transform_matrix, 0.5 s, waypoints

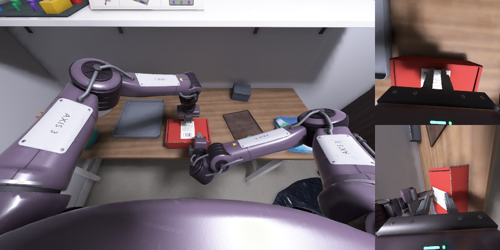R 432 -52 135, 86 -2 -50, -50 2 -86, 35. L 572 -3 94, 14 0 -99, 2 -100 0, 17. Base. Head 0 54. Camera 128 0 677, 58 0 -82, 0 -100 0
right matrix: -0.030 -0.502 0.865 0.432 -1.000 0.019 -0.024 -0.052 -0.005 -0.865 -0.502 0.135; gripper: 0.035
left matrix: 0.991 0.020 0.136 0.572 0.020 -1.000 0.003 -0.003 0.136 -0.001 -0.991 0.094; gripper: 0.017
base: 0.000 0.000 0.000
head: 0.002 0.949

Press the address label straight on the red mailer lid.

right matrix: -0.117 -0.497 0.860 0.425 -0.993 0.060 -0.100 -0.126 -0.002 -0.866 -0.501 0.160; gripper: 0.066
left matrix: 0.990 0.020 0.137 0.542 0.019 -1.000 0.004 -0.004 0.137 -0.002 -0.991 0.090
head: 0.000 0.949
